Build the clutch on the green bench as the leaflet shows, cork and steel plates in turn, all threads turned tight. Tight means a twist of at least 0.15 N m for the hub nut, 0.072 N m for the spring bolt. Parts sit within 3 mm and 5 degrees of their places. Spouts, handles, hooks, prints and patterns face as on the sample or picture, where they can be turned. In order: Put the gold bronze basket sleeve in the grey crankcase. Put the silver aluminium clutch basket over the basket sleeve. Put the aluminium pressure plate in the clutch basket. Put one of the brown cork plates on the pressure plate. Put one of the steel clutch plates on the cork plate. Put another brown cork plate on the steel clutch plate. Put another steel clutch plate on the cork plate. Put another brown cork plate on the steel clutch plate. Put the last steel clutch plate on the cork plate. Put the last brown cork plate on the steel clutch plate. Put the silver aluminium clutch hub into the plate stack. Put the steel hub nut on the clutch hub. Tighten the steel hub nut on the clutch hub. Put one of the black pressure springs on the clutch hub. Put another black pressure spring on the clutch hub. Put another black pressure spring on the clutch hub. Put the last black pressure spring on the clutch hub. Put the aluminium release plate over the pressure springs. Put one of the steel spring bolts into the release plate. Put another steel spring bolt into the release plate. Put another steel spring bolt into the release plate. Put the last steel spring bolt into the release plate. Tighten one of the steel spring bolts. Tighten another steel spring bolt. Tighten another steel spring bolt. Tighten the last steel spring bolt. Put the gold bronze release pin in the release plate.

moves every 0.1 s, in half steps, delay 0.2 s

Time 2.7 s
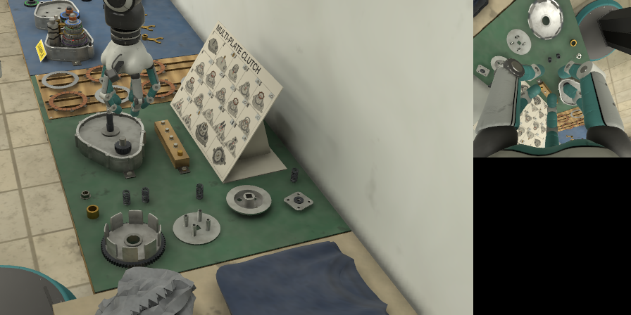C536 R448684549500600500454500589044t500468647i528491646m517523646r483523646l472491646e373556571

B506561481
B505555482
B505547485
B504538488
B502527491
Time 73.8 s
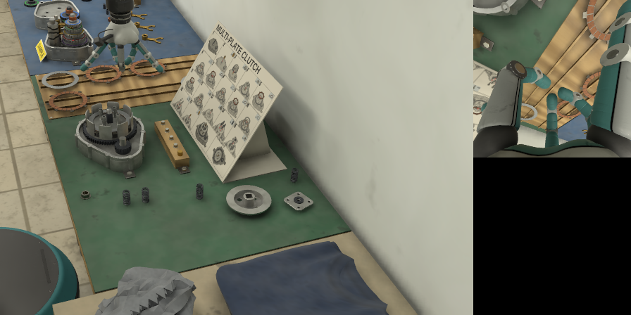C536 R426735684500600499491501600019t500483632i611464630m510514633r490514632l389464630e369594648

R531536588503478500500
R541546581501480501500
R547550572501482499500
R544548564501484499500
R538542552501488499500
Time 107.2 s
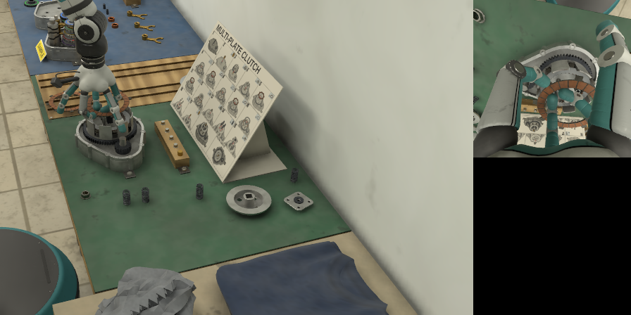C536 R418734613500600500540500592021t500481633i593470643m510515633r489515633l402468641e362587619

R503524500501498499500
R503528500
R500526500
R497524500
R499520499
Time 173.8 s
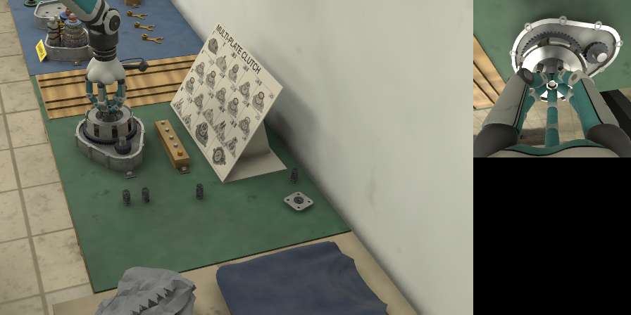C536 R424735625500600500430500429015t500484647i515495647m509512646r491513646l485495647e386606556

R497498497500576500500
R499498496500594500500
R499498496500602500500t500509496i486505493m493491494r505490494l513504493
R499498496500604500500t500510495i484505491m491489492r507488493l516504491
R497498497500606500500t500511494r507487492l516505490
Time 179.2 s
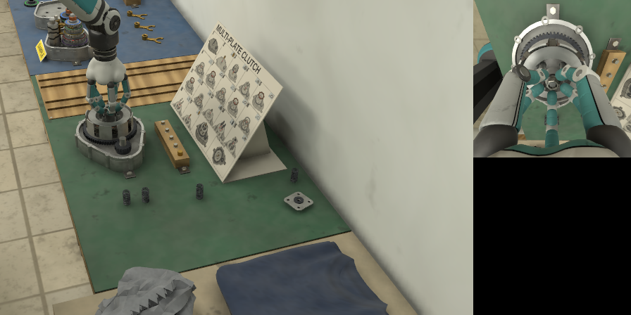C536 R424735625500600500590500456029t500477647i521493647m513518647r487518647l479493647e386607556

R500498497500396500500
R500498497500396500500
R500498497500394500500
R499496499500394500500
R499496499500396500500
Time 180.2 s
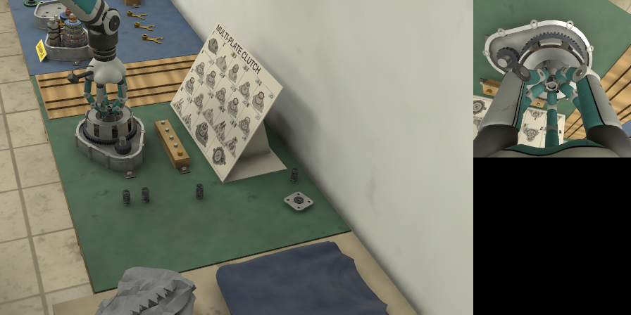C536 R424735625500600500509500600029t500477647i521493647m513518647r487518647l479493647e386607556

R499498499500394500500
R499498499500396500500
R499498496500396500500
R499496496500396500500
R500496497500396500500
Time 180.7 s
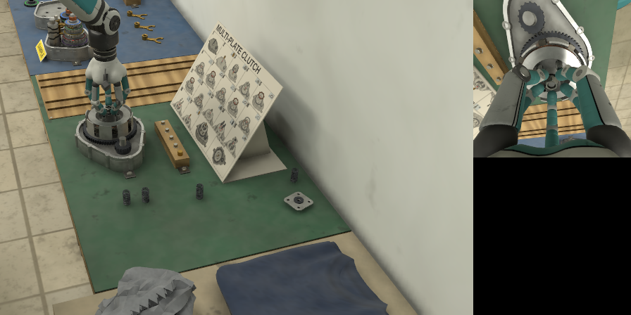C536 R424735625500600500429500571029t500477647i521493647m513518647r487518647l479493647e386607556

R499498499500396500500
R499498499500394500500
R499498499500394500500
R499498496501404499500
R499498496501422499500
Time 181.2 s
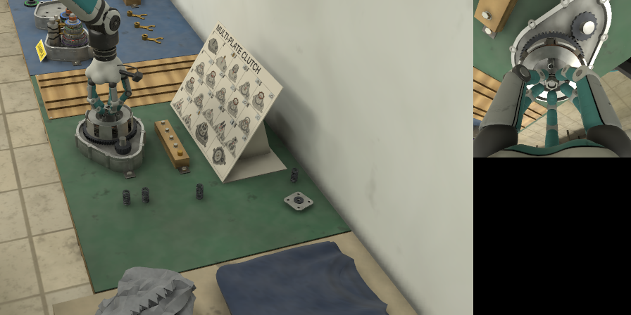C536 R424735625500600500404500472029t500477647i521493647m513518647r487518647l479493647e386607556

R500496497500446500500
R499498499500474500500
hold
hold
hold
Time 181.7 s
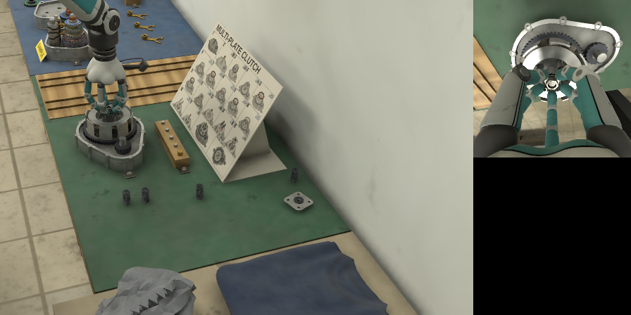C536 R424735625500600500430500428029t500477647i521493647m513518647r487518647l479493647e386607556

Rt500504500i497501500m498497500r502497500l503501500
Rt500506500i495502500m496495500r504495500l505502500
Rl505502500
Rt500506500i495502500m496495500r504495500l506502500
Rt500501499i499500499m496495499r504495499l506502499
Ri500500499m499499499r504495499l506502499
Rt500504498i496501498m497496497r502497498l503501498
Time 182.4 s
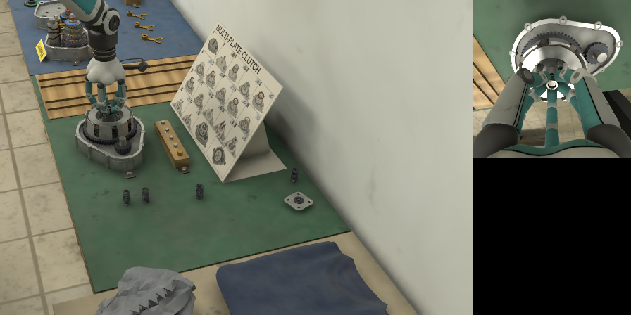C536 R424735625500600500430500429018t500482647i518494647m510514647r490514647l483495647e386607556

Rt500509497i490503496m494492495r504494496l508503496
Rt500511495i486504493m492489493r506491493l510504493
Ri487504494
R500496497500510500500m494489493l511503494
R500496497500534500500
R499496496500562500500t500509496
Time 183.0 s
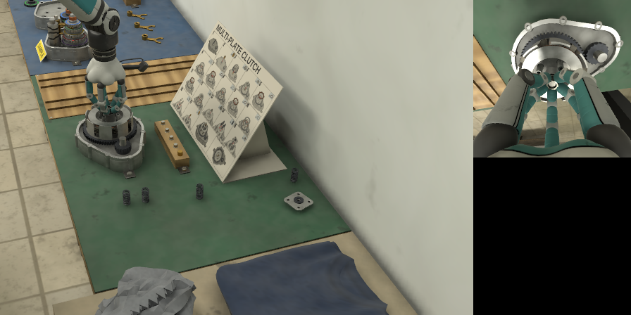C536 R424735625500600500430500429014t500484647i517495647m508513647r492511646l486496646e386607556

R499496496501584501500
R499496496501598501500
R499496496500604500500t500511494i486504492m494487492r508490493l513503492
R499496496500606500500t500513493i484505491m492485491r509488491l515504491
R499496496500606500500
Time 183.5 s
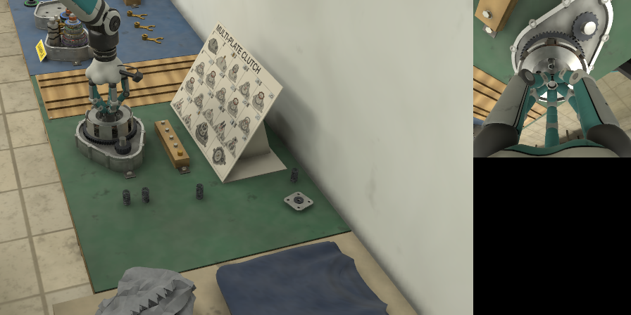C536 R424735625500600500400500490014t500484647i516495647m508513647r491511646l486496647e386606556

R499496496500604500500
R499496496500604500500i484504491
R497496494500604500500
R496496496500604500500
R496496496500606500500
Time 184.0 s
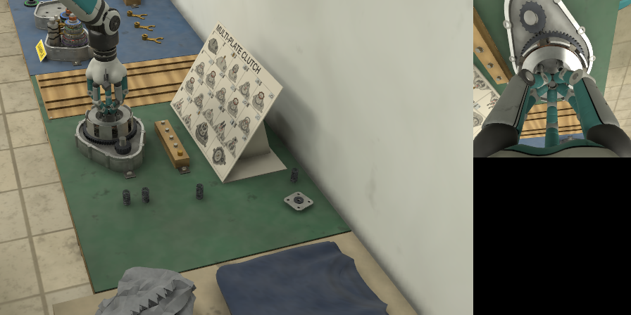C536 R424735625500600500429500570014t500484647i516495647m508513647r492511646l486496646e386607556

R496496496501606501500m493484490
R496496496501604501500
R496496496500604500500
R496496496500604500500
R496496496500604500500
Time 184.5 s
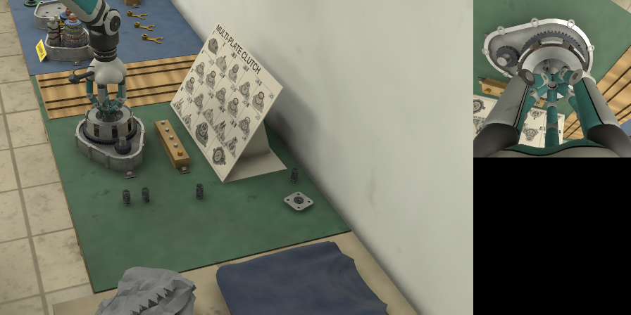C536 R424735625500600500527500596014t500484647i516495647m508513647r492512646l486496646e386607556

R497496497501606501500
R496496499501606501500
R496496499500604500500
R496496499500604500500
R496496499500604500500
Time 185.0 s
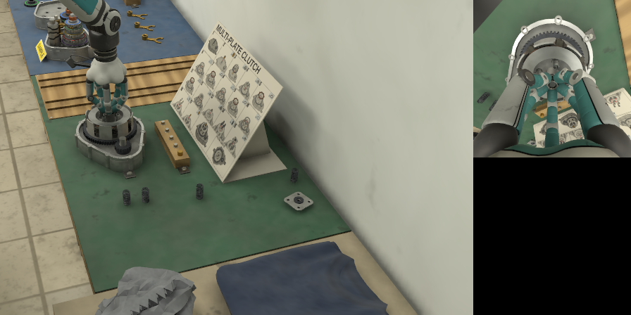C536 R424735625500600500595500532014t500484647i516495647m508513647r492512646l486496646e386607556

R496496499500604500500
R496496499500606500500
R496496499501606499500
R497496500501604499500m494483490l515503491
R499496499501604501500
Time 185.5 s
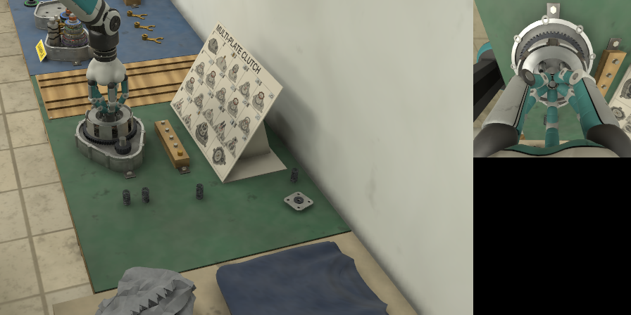C536 R424735625500600500580500440014t500484647i516495647m508513647r492512646l486496646e386607556

R499496499501604501500
R499496499500600500500
R499496499500586500500
R499496499500564500500
R499496499500534500500m493484490r508488492l514502491
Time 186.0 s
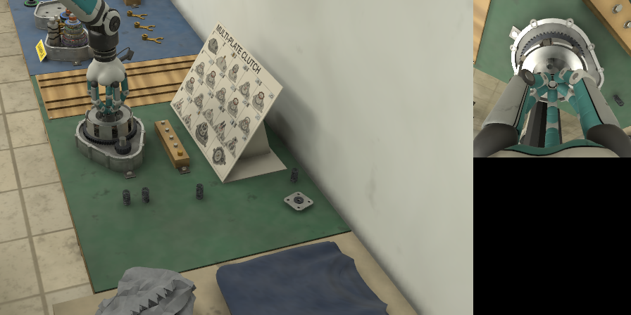C536 R424735625500600500499500400014t500484647i517495647m509512647r492512646l487496646e386607556

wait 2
Rt500512494m493485491r507489493l513502493
Rt500506497i492502496m497492496r503495497l507501497
Rt500499500i500500501m500499500r500500499l500500501
Ri501500500m501500500r500501500l499500500
Rm501500500
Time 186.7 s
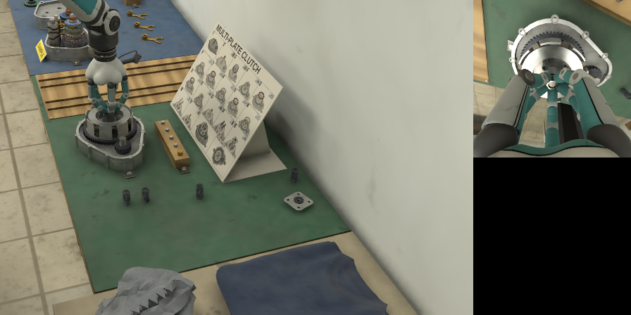C536 R424735625500600500478500403015t500484647i517495647m509513647r492512647l486496646e386607557

Rt500500499i500500499m500500499r500501500l499500499
Rt500499499i501499499m501501499r499501499l499499499
Rt500494499i505498499m503504499r496504499l495498499
Ri506498499m504505499r496505500l495498500
Rt500496500i503499500
Rm501502500r498502501l497499501
R499498496501486499500i498500500
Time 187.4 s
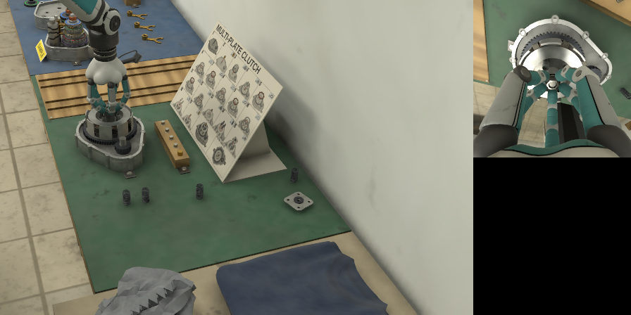C536 R424735625500600500478500402025t500478646i522493646m512517647r489516646l482494646e386607557

R499498496501462499500
R499498499500434500500t500501500m500499500
R499498499500410500500
R499498499500398500500
R500498497500396500500
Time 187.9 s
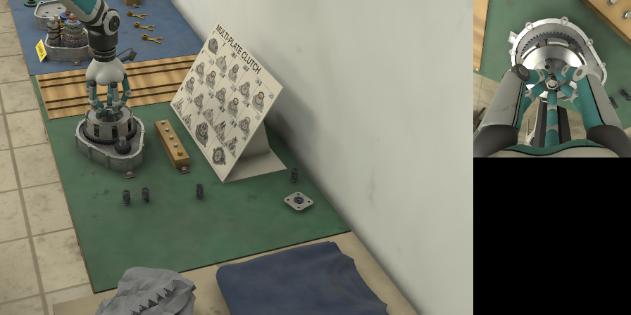C536 R424735625500600500505500400029t500477647i522493646m513519647r487518647l479494646e386607556

R500498497500396500500
R499498496500396500500
R497496497500396500500
R499496499500396500500
R500498497500396500500
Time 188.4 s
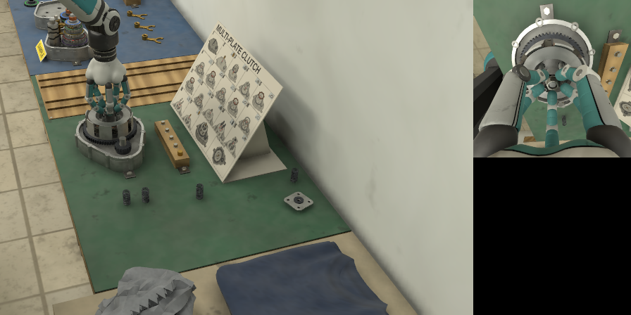C536 R424735625500600500584500446029t500478646i521493646m513518647r487518647l479494646e386607556

R500498497500396500500
R500498497500394500500
R499498499500394500500
R499498499500396500500
R497498497500396500500
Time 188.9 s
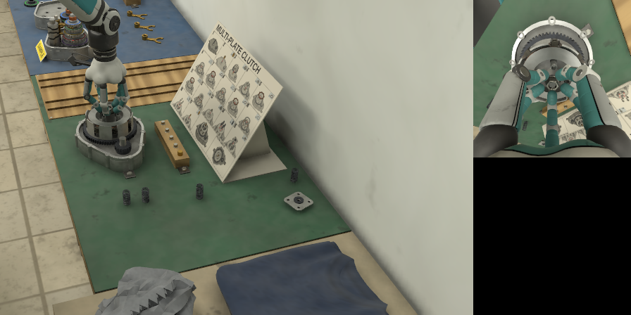C536 R424735625500600500592500539029t500478646i521493646m513518647r487518647l479494646e386607556

R499498496500396500500
R500498497500396500500
R500496497500396500500
R499498499500396500500
R499498499500396500500
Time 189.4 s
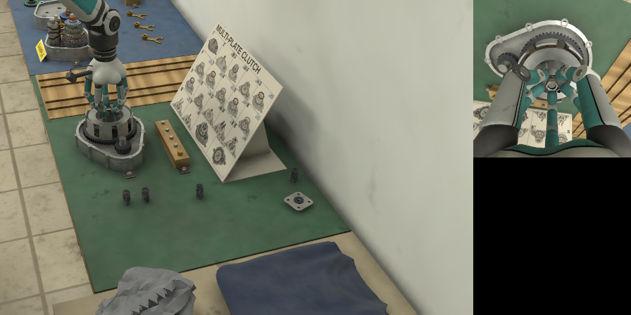C536 R424735625500600500520500598029t500478646i521493646m513518647r487518647l479494646e386607556

R499498499500394500500
R499496496501394499500
R499498496501396499500
R500498497500396500500
R499498499500396500500
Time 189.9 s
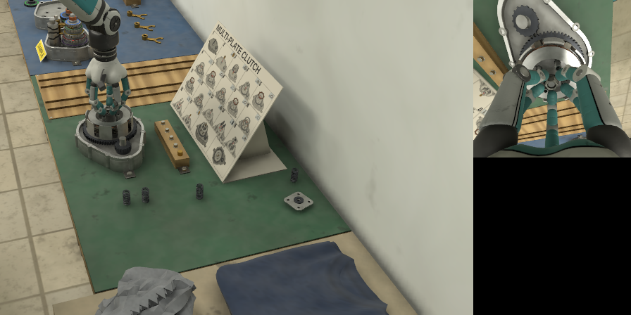C536 R424735625500600500430500572029t500478646i521493646m513518647r487518647l479494646e386607556

R499498499500396500500
R497498497500396500500
R500498497500396500500
R500496497501402499500
R500496497501418499500
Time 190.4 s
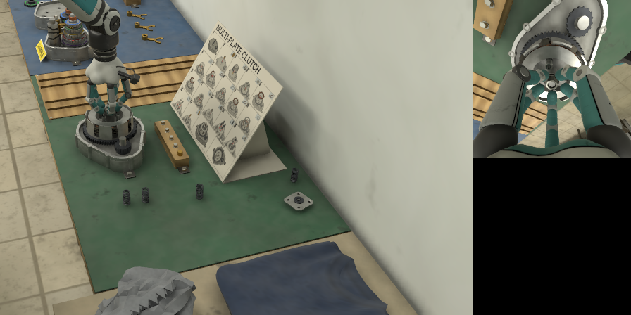C536 R424735625500600500401500484029t500478646i521493646m513518647r487518647l479494646e386607557

R497498497500442500500
R497498497500472500500
R499498499500492500500
hold
R500498497
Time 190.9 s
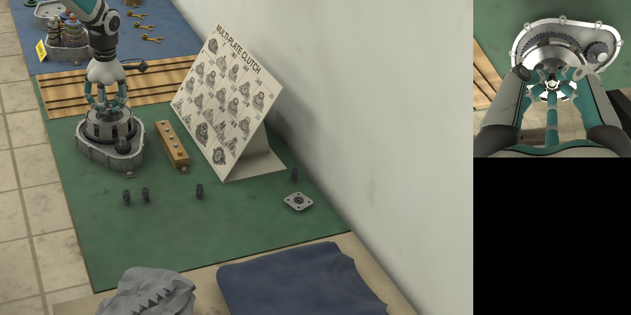C536 R424735625500600500430500429029t500478646i521493646m513518647r487518647l479494646e386607556

Rt500503500i498501500m498498500r502497500l503500500
Rt500505500i496501500m497496500r503496500l505501500
Rm497496500r503496500
Rt500505500i496502500m497496500r503495500l505502500
Rt500505500i496502500m497496500r503495500l505502500
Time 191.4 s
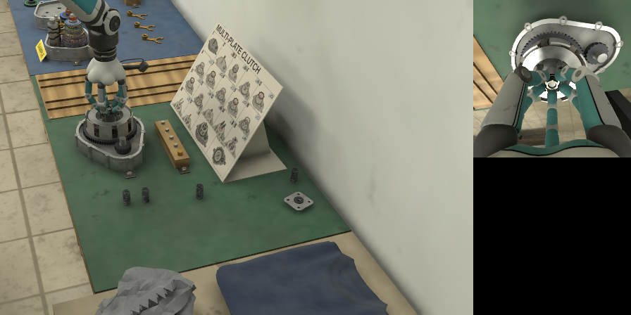C536 R424735625500600500430500428023t500481647i519493646m512516647r489516647l482494647e386607556

Rt500500499i496502501m497496500r503495500l501500500
Rt500499499i495501500m499500499r500499499
Rt500505497i495501497m496495496r504494496l507502496
Rt500510496i490503493m493491493r508490492l513505493
Rt500511496m493490494r509489493l514505493
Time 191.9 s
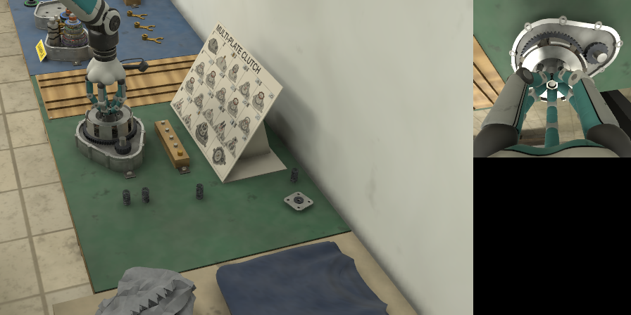C536 R424735625500600500430500428018t500482647i516495648m510513647r490513648l483494647e386607556

R497498497500510500500t500509496r508489493l512505493
R497496497500532500500i490503494
R499498496500558500500m492491494
R499498496500582500500t500509495i488505493m490490493r507487492l512504493
R499498496500598500500t500511495i487505492m489489492r508485491l515505492
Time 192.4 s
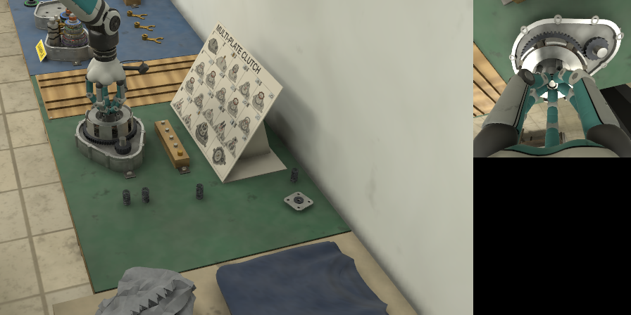C536 R424735625500600500420500441015t500484647i515494646m511512647r492513647l486495646e386607556

R499498496500604500500t500511494i486506491m489489491r509485490l515505491
R499498496500604500500
R499498496500604500500i487506492
R497496497500606500500
R497496497500606500500
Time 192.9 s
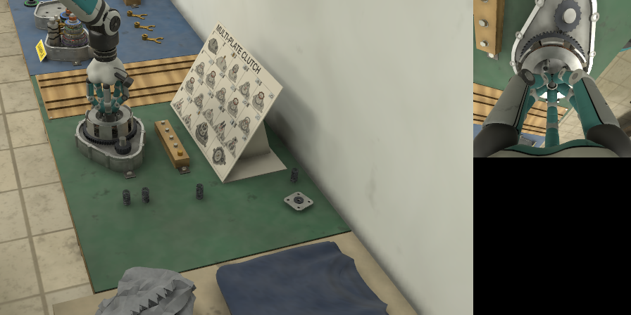C536 R424735625500600500404500527015t500485647i515495646m510512646r491513647l485495647e386607556

R497498497500604500500
R497498497500604500500
R497496497500604500500
R496496496500606500500
R496498496501606501500
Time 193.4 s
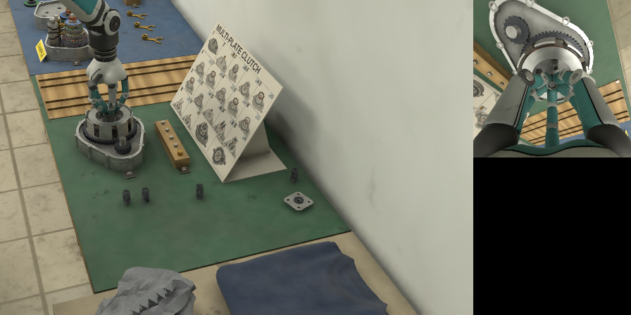C536 R424735625500600500459500591015t500485646i515495646m510512646r491513647l485495647e386607556

R497498497501604501500
R497496497500604500500
R497496497500604500500
R497498497501604501500
R497496497501606501500m489489492r509484490l515506491
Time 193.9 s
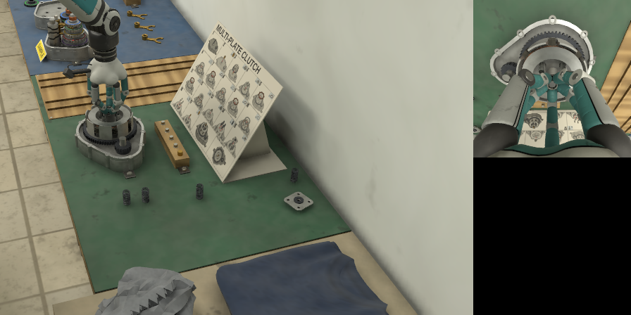C536 R424735625501600500560500580015t500485646i515495646m510513646r491513647l485495647e386607556

R497496497500606500500
R496498499500604500500
R496498499500604500500
R497496497500606500500
R499496499503606500500
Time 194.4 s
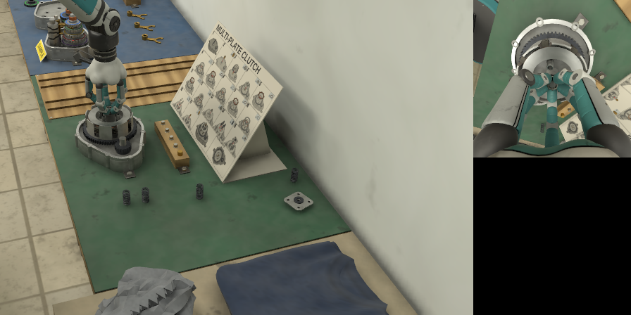C536 R424735625500600500600500496015t500485646i515496646m510513647r491513647l486496646e386607557

R499498499503604500500
R497496497500604500500t500510495i487504492m488488491
R499496499500604500500
R497498497500604500500
R497498497501602499500
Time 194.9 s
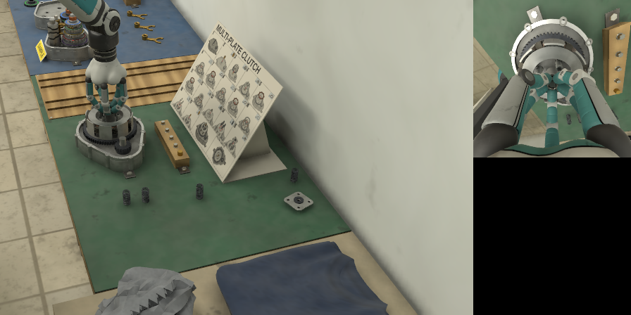C536 R424735625500600500553500415015t500485646i515495646m510513647r491513647l486496646e386607557

R497498497500588500500
R497496497500566500500
R497498497500536500500
Ri487505492m487489491r510484489
R499496496500502500500
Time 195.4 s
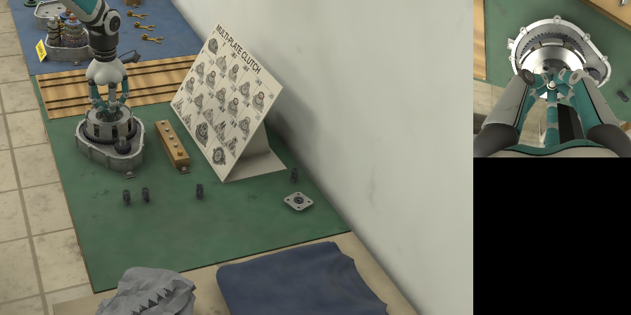C536 R424735625500600500479500402015t500485647i515495646m510513647r491513647l486495646e386607557

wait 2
Rt500508496i490504494m490492493r507488492l511505494
Rt500503499i497501498m497497498r503496498l504502498
Rt500499500i501500500m500501500r500501500l499500500
R497498497
Rm500501500r499500500
Rt500499499i500500499r499500499l499500499
Rt500497499i502499499m501502499r498502499l497499499
Rt500494499i506498499m503505499r496505499l494498499
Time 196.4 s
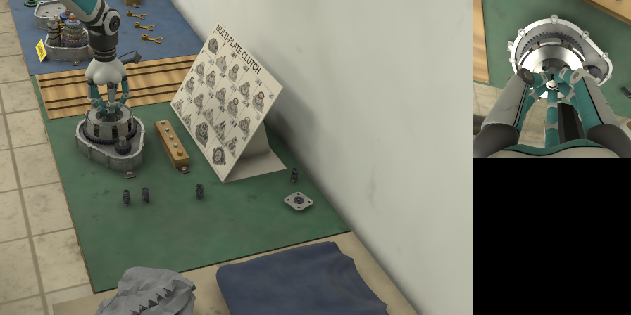C536 R424735625500600500477500403019t500483647i517494646m511514647r490514648l484495647e386607557

Rt500495500i507498500r497504500l495499500
Ri504499501m502503500
R500496497501496499500i501500501
R500498497501476499500t500500501i499501501
R499498499500450500500m499500500
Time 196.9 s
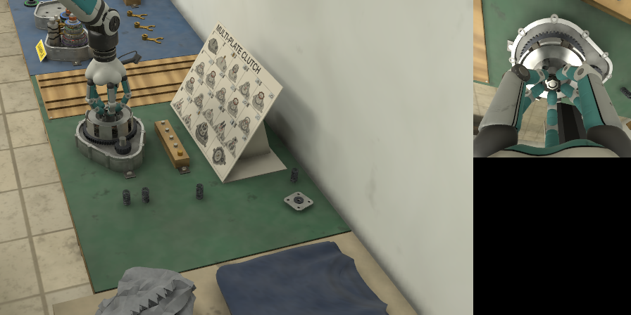C536 R424735625500600500477500403029t500477646i523492646m514518646r487518647l479493646e386607557

R499498499500424500500t500501500
R500496497500404500500i499500500
R500496497500396500500
R500498497500396500500
R499498499500396500500
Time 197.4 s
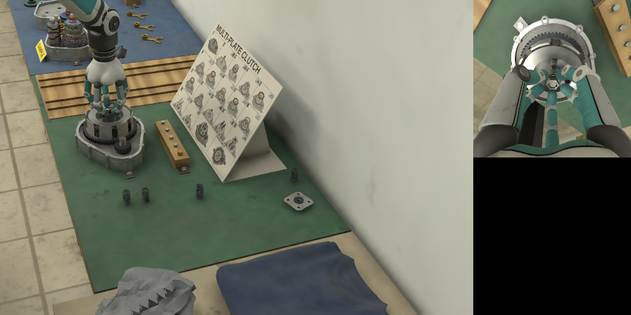C536 R424735625501600500539500408029t500478647i522493647m513518646r487518647l479493646e386607556

R499498499500396500500
R499498499500396500500
R500498497500394500500
R499498496500394500500
R499498496500396500500
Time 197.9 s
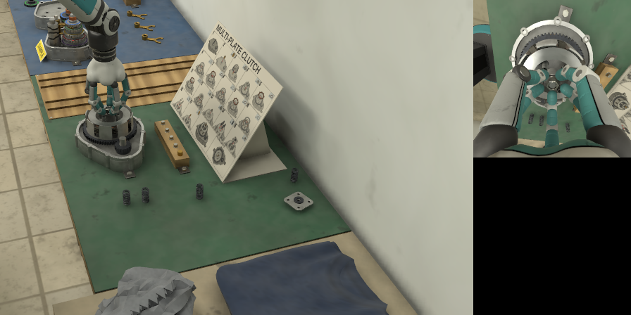C536 R424735625500600500595500470029t500478647i521493647m513518646r487518647l479493646e386607557

R499498499500396500500
R499496499500396500500
R500496497500396500500
R500498497500396500500
R500498497500394500500
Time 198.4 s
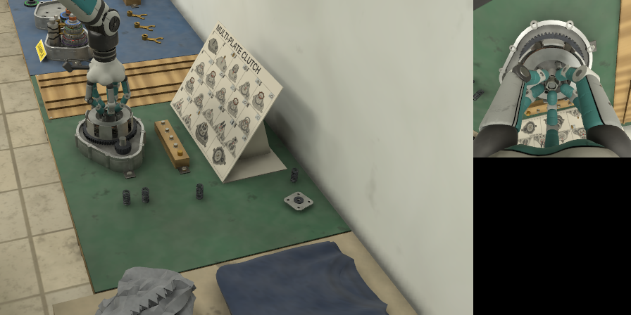C536 R424735625500600500572500569029t500478647i521493647m513518646r487518647l479493646e386607556

R499498499499394499500
R499498499499396499500
R497498497500396500500
R499498496500396500500
R500498497500396500500
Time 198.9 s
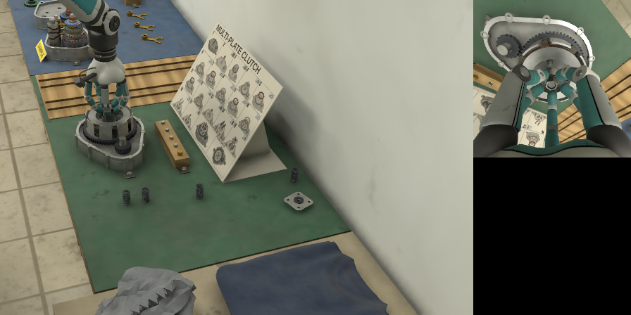C536 R424735625500600500484500599029t500478647i521493647m513518646r487518647l479493646e386607557

R499498499500394500500
R499498499500394500500
R499496496500396500500
R499496496500396500500
R500498497500396500500
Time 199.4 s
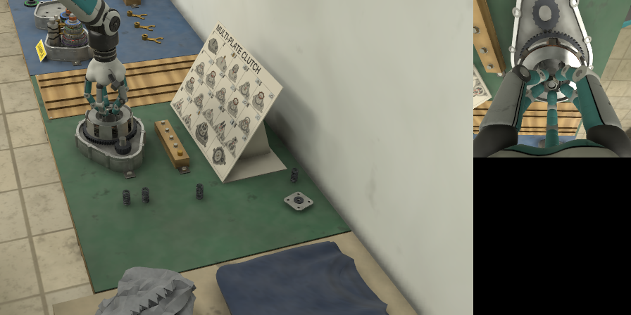C536 R424736625500600500409500542029t500478647i521493647m513518646r487518647l479493646e386607557

R499498499500396500500
R499498499500396500500
R497498497500408500500
R499498496500426500500
R500498497501454499500
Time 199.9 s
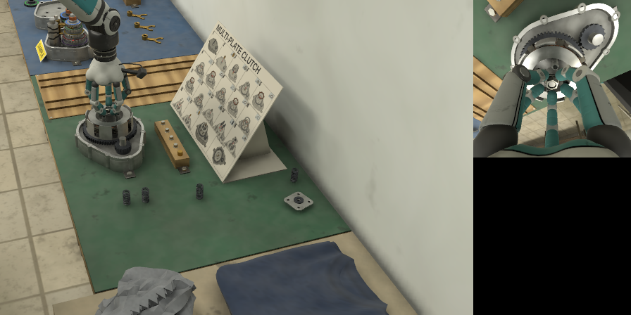C536 R424735625500600500413500450029t500478647i521493647m513518646r487518647l479493646e386607557

hold
R499498499500496500500
hold
hold
Rt500501500i499500500r500499500
